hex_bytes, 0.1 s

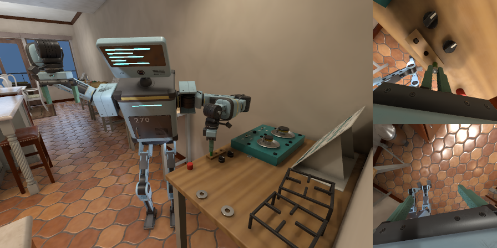R -549 147 724, 0 100 0, -100 0 -6, 110. L 123 437 783, 0 100 0, -22 0 -98, 12. Base. Camera 1343, -1 35 94, 100 2 0

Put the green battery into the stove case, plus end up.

8008008008008008000008008007BA800800800FF5800800800
